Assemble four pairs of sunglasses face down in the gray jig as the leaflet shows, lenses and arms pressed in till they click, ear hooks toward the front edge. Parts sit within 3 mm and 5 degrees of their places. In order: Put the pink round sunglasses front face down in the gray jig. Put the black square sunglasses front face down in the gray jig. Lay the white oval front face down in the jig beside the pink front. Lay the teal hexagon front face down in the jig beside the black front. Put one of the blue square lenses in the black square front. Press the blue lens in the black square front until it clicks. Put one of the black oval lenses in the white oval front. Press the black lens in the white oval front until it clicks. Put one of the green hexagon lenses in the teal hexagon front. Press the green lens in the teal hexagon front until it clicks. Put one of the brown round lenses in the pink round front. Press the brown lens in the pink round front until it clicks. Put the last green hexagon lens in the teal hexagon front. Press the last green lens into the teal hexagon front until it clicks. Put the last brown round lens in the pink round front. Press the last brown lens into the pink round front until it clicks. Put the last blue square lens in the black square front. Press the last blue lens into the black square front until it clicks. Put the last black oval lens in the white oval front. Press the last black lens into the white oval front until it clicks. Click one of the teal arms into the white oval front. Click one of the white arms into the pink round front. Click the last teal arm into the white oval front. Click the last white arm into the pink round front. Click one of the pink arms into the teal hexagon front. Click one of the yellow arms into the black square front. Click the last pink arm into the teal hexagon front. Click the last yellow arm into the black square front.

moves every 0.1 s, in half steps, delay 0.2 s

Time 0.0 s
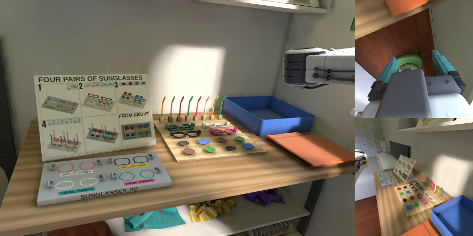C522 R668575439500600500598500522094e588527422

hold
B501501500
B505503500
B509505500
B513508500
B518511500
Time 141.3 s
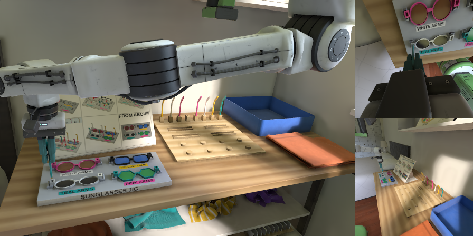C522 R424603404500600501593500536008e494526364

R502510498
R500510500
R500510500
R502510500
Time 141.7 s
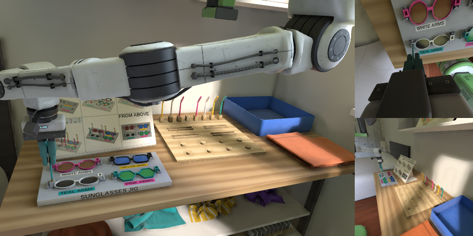C522 R424605404501600500593499536008e494527364

R502510498
R500512498
R500516500
R502520500
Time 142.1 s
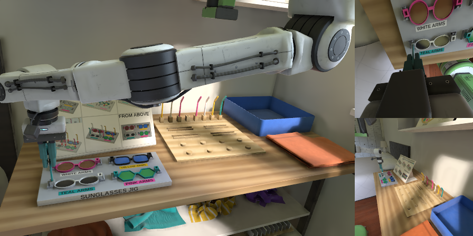C522 R424606403501600501593499536008e494528364

hold
hold
R502514500
R502508500
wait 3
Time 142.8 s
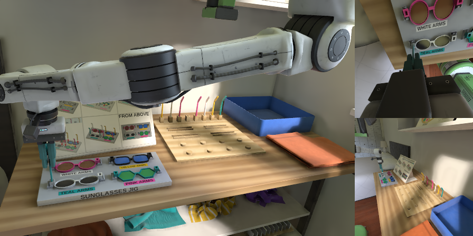C522 R424606403501600501593499536008e494528364

R500500500
hold
hold
hold
R500500500500500500517
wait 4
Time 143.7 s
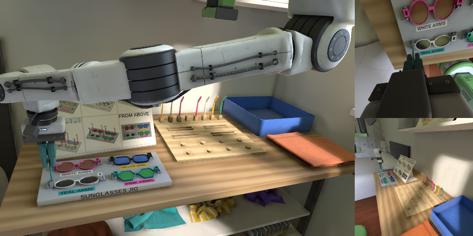C522 R424606403501600500593499536018e494528365

hold
R500492502
R499478506
R497454512
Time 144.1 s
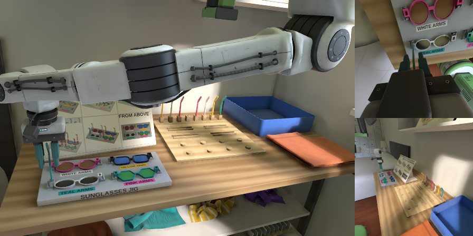C522 R424606404501600500593499536025e494528365

R492426521
R500414532
R526424547e494454497
R553448558e504462483
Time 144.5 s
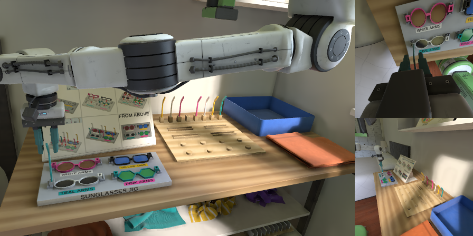C522 R423592408501600501593499536025e493521365

R574476564e510480479
R584496569e508494483
R589504570e507500487
R590502568e503502494
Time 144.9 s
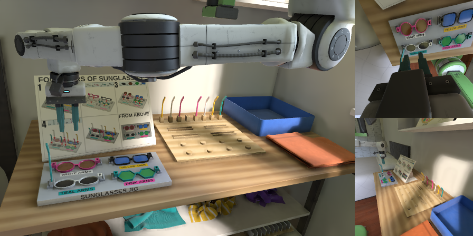C522 R438585422500600500593500536025e494515361

R590500568e498500504
R591502570502500500500e495498511
R591502570
R588502568500502500500
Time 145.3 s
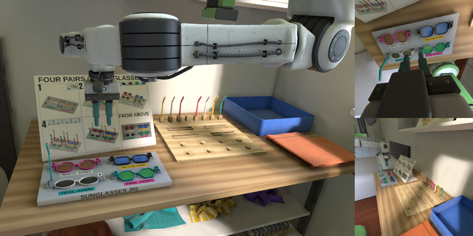C522 R458586436500600501593500536025e493515362

R589502570
R588502568e483502544
R590500568e482500550
R590500568502500500500e482502556
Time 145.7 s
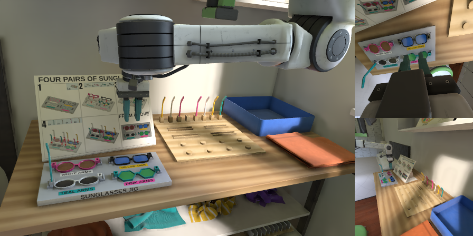C522 R477586451500600501594500535025e490516370

R588500568
R587500570502502500500
R585502575e489538578
R580502579e492542588
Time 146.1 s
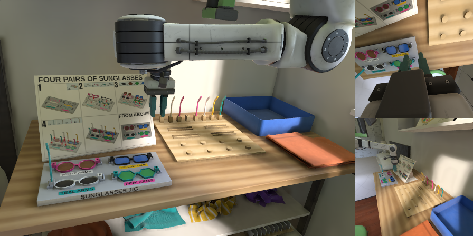C522 R497586465499600502594500535025e487517383

R566502587
R548502597
R529500607
R509500610502502500500e512500607
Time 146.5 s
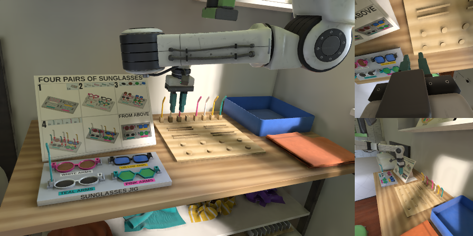C522 R512587484500600502594500534025e486524405

R493502610e518498601
R483500611e523498598
R479500611502500502500e529498597
R477500611e535496597
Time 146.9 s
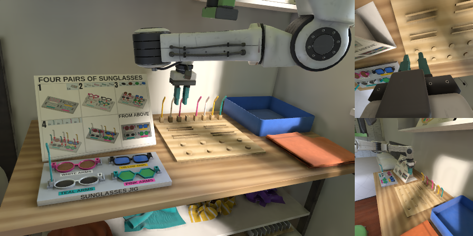C522 R512587508500600502594499533025e491524428

R475502612e541492594
R476502605
R477500595502502502500
R481502579
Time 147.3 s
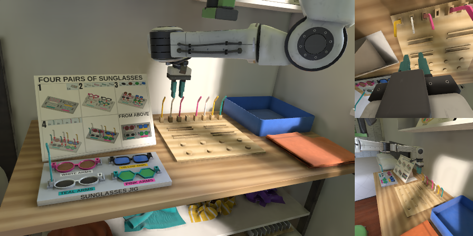C522 R508588532500600502594500534025e500523449

R486506552
R489508527
R493506511
R496504504
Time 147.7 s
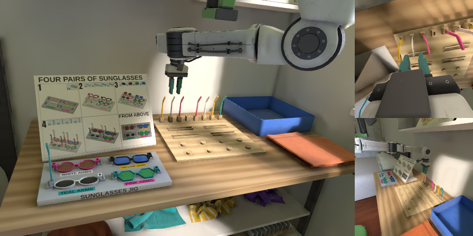C522 R506589544499600502594500533025e509523461

hold
hold
R500498498
hold
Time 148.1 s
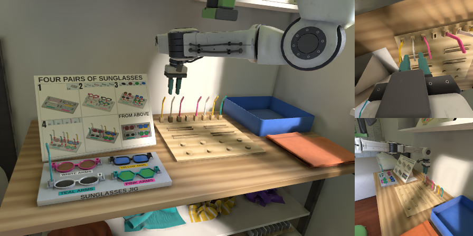C522 R505590545499600503594500533025e510524461

hold
R500514500500498500500
R500532500
R500550500
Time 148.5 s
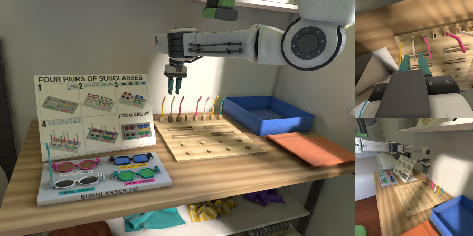C522 R505591545499600503594500533025e510524461

R500560500
R500564502e517530506
R500562502e517524508
R500548500
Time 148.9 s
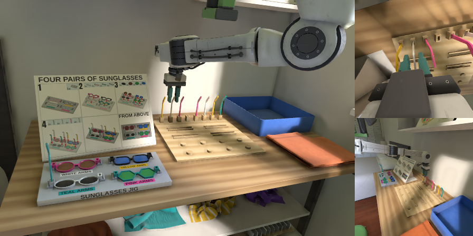C522 R505603545499600503594500534025e512531462

R498530500
R500512502
R502504500
hold
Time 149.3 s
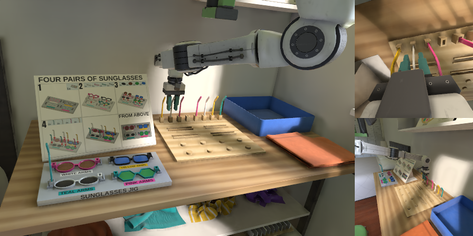C522 R505611545499600503594500534025e515534464

hold
R500498500500500500475
hold
hold
hold
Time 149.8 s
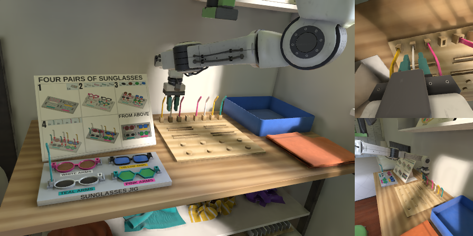C522 R505611545499600503594500534024e515534463

hold
hold
R500498500
R500486500
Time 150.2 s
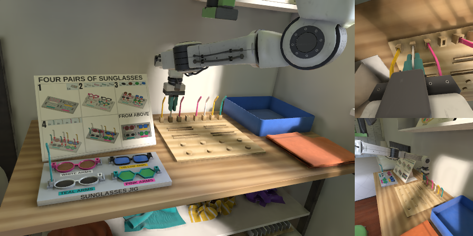C522 R505611545499600503594500534008e515534463

R500474498
R500460498
R501452494
R507456471
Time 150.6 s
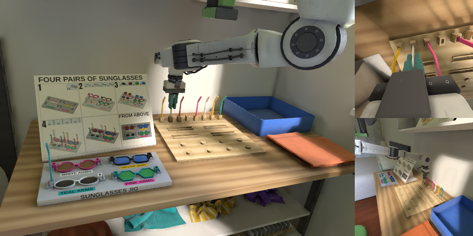C522 R505606545499600503594500534008e513531463

R511470442
R516486414e438494415
R520496397e438496400
R523500389498498498500e448506399
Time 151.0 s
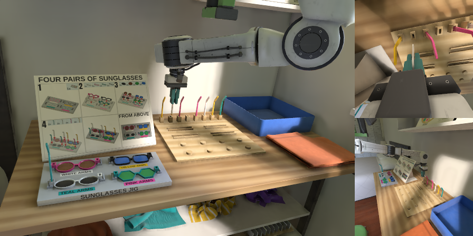C522 R507599534498600503594500534008e502529450

R523500389e458508402
R523500389e465502403
R521500387e471502403
R517500387e476502400
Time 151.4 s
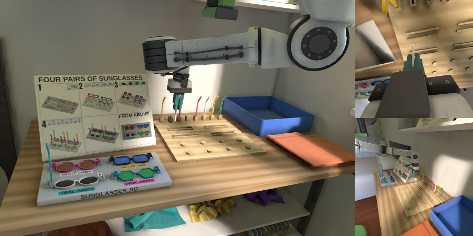C522 R512599510499600503594500534008e492529429

R509500386498500498500e482500399
R491500388e488496395
R471502393e493492390
R447500406
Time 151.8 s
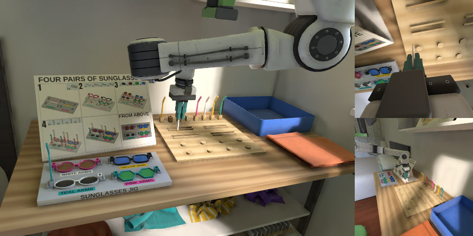C522 R512599486499600503594500534008e487529406

R426500420
R412500432
R405500441498500500500
R401500445e508486451
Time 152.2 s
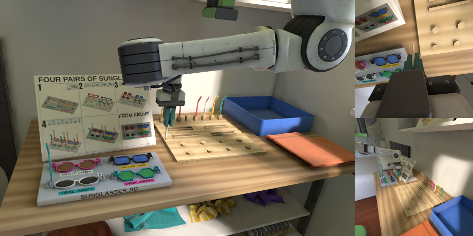C522 R497599468500600502594499534008e488528386

R401500447498498500500e507484457
R401500445e508490463
R403500445e508496469
R403498445e507494475
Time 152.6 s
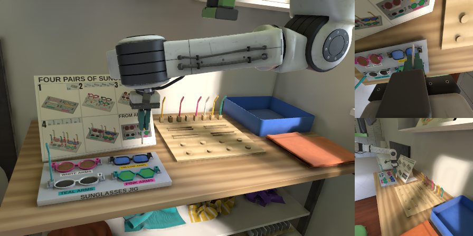C522 R476599457500600501594500535008e489525376

R401500445e504494483
R401500445
R403498445
R403498447
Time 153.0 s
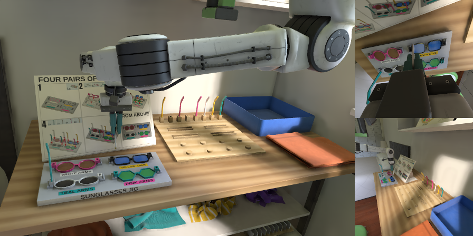C522 R454599445500600501594499535008e490525372

R401500447498500502500e494498519
R403500445e491498527
R403500447e487498540
R412504452
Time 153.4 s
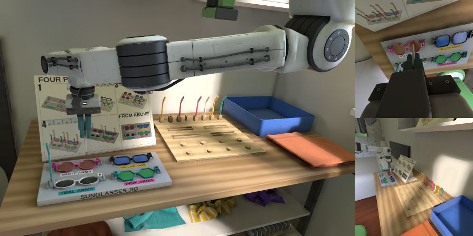C522 R432599433500600501594500535008e490525376

R425508460
R455516475498498500500
R481522492
R494516501
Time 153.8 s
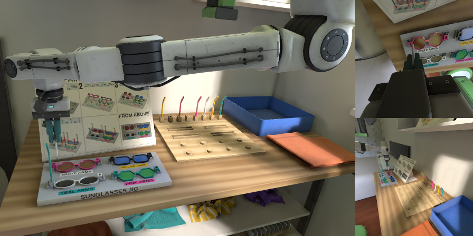C522 R417601425501600500593499536008e488526386

R498508500
hold
hold
hold
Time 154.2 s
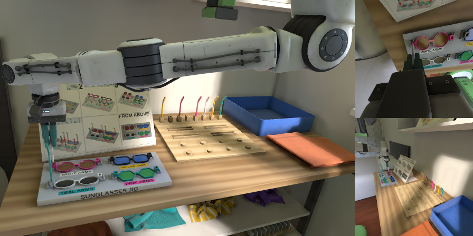C522 R416603425500600500593500536008e488528388

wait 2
R502502500502502502500
R502506500502502504500
R502510498502500504500
R502510500
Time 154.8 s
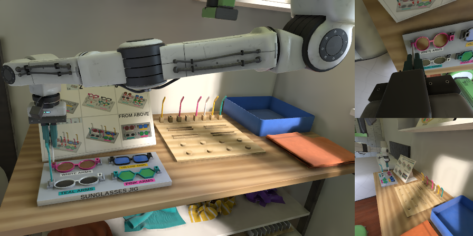C522 R416604425499600501594501535008e488528386

R500512502
R498512502
R500514502
R500518502
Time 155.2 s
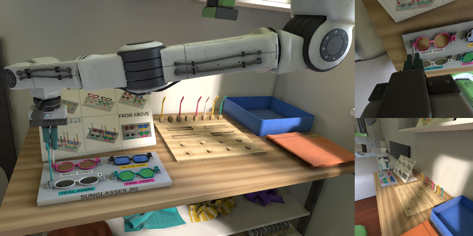C522 R416605425498600501594501535008e488529386

R500522502
R500524502
R500526502
R502524502
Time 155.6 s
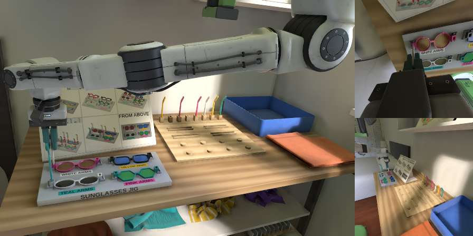C522 R416606424498600501594501535008e488529386

R502520502
R502514502
hold
hold
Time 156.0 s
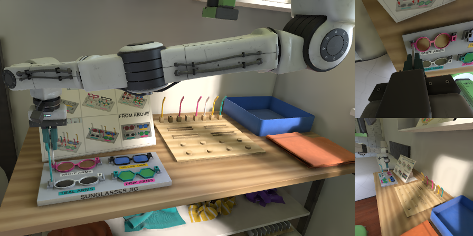C522 R416606425498600501594501535008e488529386

R500500500
hold
hold
hold
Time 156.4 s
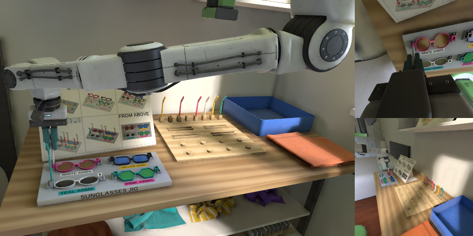C522 R416606425498600501594501535008e488529386

hold
hold
hold
hold
R500500500500500500517
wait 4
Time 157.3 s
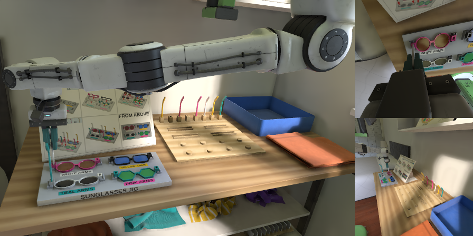C522 R416606425499600501594501535014e488529386

hold
hold
R498490504
R497476508
R494450517
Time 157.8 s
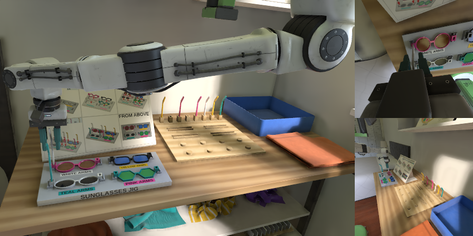C522 R416606425498600501594501535025e488529386

R493422523
R510416533
R537430542
R566456547e505474459
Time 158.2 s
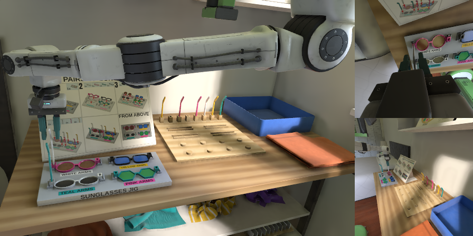C522 R415593429498600501594501535025e487522386

R586482550e509484455
R599498551e510496461
R603504551e507502473
R601502551502500498500e506504481
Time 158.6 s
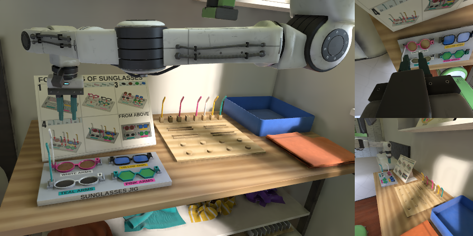C522 R430585439497600501594502535025e488518377

R601504553e505504487
R601502553e500504500
R601502553e499504506
R601502551e496506517
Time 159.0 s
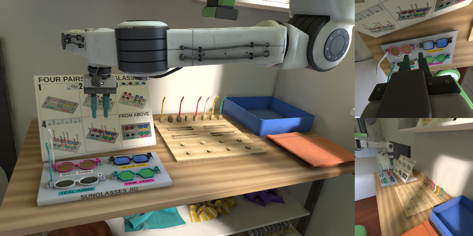C522 R452585450498600502594502535025e489519375

R603502551500502498500e494504521
R603502553e493506527
R601502553e492506533
R599502553e491506541
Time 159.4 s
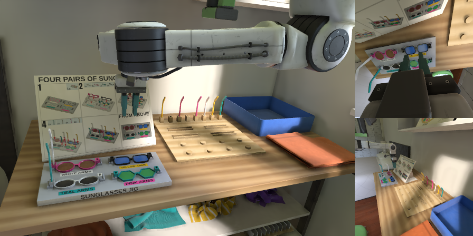C522 R474586460498600502594501535025e488519379

R599502551e491508547
R599500553e491504559
R597500557e496530569
R590500566502500500500e501544578
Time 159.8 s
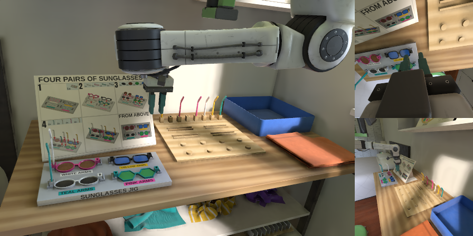C522 R496586471498600502594501535025e486521391

R581500575e505532592
R572502582e506512602
R565502589500502500500e513504611
R561500594e519502609
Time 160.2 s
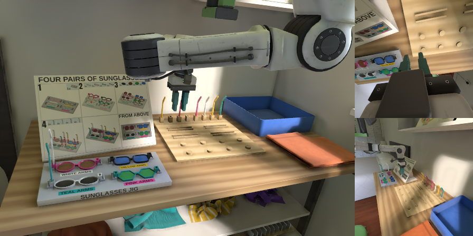C522 R515586486498600502594501535025e487527410

R561500594e526504606
R561500594e532500603
R561502594e540502602
R561500594e546500597
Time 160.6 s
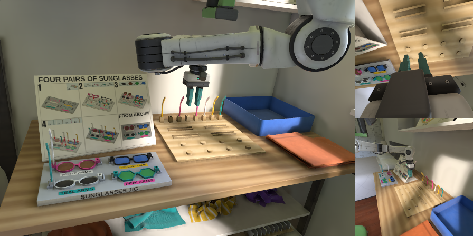C522 R529587506498600502594501534025e493527434

R561500594e551498593
R559500594e557496590
R561502594502502500500e562496585
R561500594e570494584
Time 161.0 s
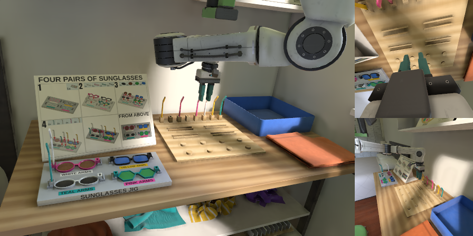C522 R543587526498600502594501534025e505527455

R559500594e578494582
R559500594502500500500e583492575
R559500594e593490574
R555500588e599488569
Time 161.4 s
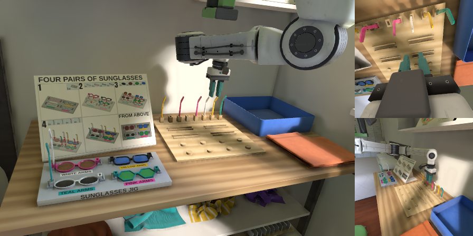C522 R556588546499600502594501533025e523526473

R550502581
R535504560
R522508538
R508508519
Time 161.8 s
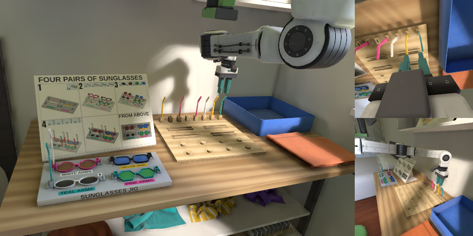C522 R569588564499600502594500533025e544524485

hold
R498502500
hold
hold
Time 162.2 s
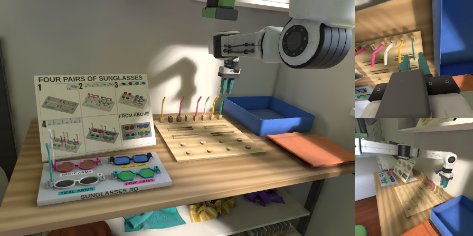C522 R571589567499600503594500533025e548524487

hold
hold
R498514500
R498530500500500498500
R498550502
